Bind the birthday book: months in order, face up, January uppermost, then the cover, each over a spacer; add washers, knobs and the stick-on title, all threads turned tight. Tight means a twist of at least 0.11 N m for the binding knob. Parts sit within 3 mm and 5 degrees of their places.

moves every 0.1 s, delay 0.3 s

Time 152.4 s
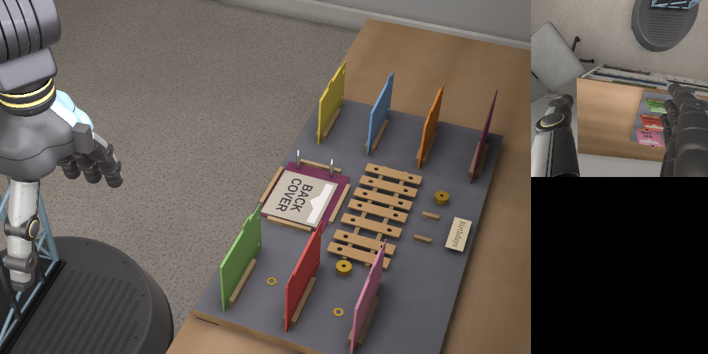C542 R434668421500600500527500596152t500408676i530590678m500590678r470590678e405494462

hold
Ri500503499r500503499
Ri500513494r500513494
Ri500520490r500520490
Ri500527483r500527483
Ri500521485r500521485
Ri500513490r500513490
Ri500507494r500507494
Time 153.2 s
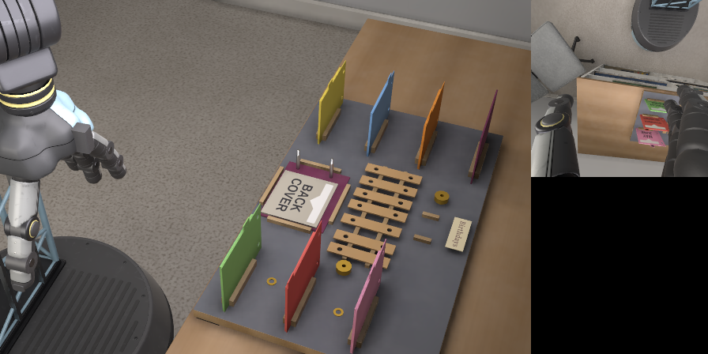C542 R434668421500600500527500596152t500408676i530606671m500590678r470606671e405494462

hold
hold
hold
R502500500
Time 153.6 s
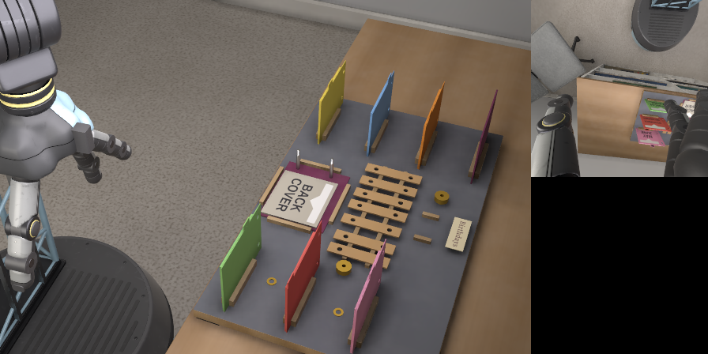C542 R434668421500600500527500596152t500407676i530624657m500590678r470624657e405494462

R504500500500501500500
R507501501500503500500
R509502501500504500500
R512502501500504500500
R515502502500505500500
R518503503500506500500e511504501
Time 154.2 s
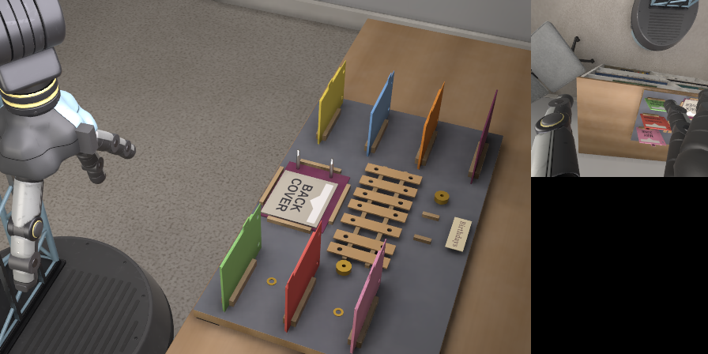C542 R435668421500600500529500596152t500407676i530625657m500590678r470625657e406494462

R521503503500507500500e512505501
R524503503500508500500e515506501
R527503504500509500500e518506503
R529504506500510500500e519507503
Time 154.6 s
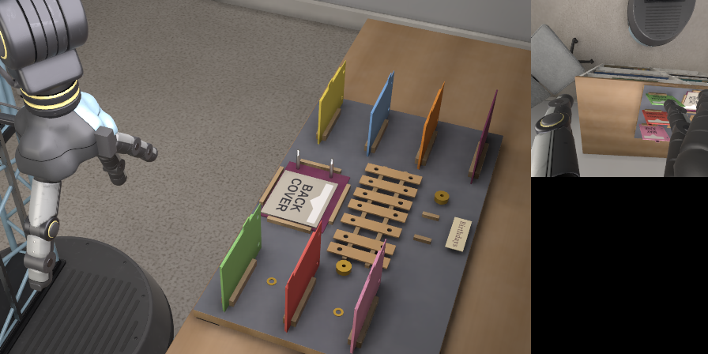C542 R440668421500600500534500594152t500407676i530625657m500590678r470625657e410495463

R531505507500510500500e521507504
R533505508500511500500e522508505
R535506510500512500500e523508507
R537506512499512500500e524509508
